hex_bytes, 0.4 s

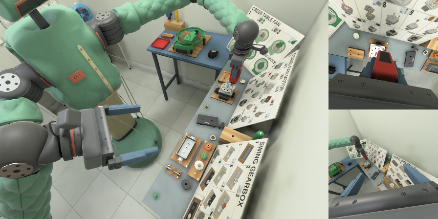R -105 299 162, 81 48 34, 39 0 -92, 110. L 254 597 591, 0 100 0, -55 0 -83, 42. Camera 824, -15 81 56, 98 18 0

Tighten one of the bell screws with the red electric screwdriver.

800800800800800800000806801804800800800B80
